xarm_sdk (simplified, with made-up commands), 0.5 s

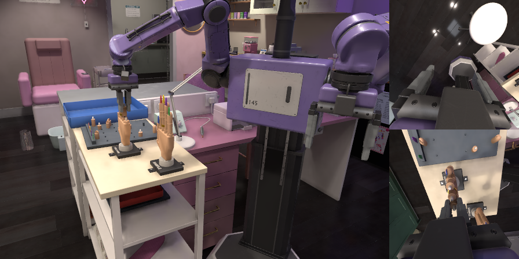R 381 -454 184, 1 -1 -100, -86 51 -1, 16. L 502 251 245, 0 0 -100, 0 -100 0, 94. Base. Camera 1115 268 475, -81 -47 -35, -51 86 2
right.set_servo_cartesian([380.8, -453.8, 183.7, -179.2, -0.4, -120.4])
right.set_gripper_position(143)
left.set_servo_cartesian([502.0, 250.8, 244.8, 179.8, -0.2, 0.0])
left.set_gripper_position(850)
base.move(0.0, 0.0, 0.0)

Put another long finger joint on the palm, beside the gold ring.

right.set_servo_cartesian([382.1, -454.0, 168.4, -180.1, 0.0, -120.4])
right.set_gripper_position(0)
left.set_servo_cartesian([504.3, 248.3, 244.4, 180.0, -0.1, 0.0])
